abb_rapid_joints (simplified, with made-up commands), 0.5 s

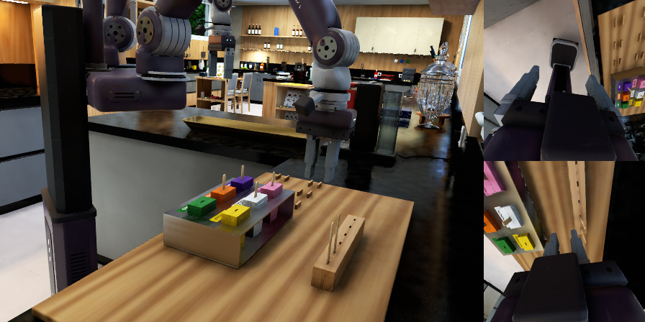R joints 71 40 20 83 0 38 -101, 203 -612 199, -1 2 -100, 50 -87 -2, 26. L joints -27 3 23 110 0 44 27, 348 38 337, 0 0 -100, 0 -100 0, 94. Torso joints 942. Base. Camera -300 -1109 404, 53 80 -27, 84 -54 6
T_ROB_R: MoveAbsJ [71.4,39.7,20.0,82.9,-0.1,38.3,-101.1], v10, fine, tool0;
T_ROB_R: g_MoveTo 26.0;
T_ROB_L: MoveAbsJ [-27.3,3.1,23.0,109.7,0.0,44.1,27.3], v10, fine, tool0;
T_ROB_L: g_MoveTo 94.0;
Set_torso [942.0];
Set_base [0.0,0.0,0.0];

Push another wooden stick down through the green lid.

T_ROB_R: MoveAbsJ [71.6,53.2,15.8,68.4,-0.1,42.8,-101.2], v150, fine, tool0;
T_ROB_L: MoveAbsJ [-27.1,3.1,23.0,109.9,0.0,44.1,27.1], v10, fine, tool0;
Set_base [0.0,0.1,0.0];
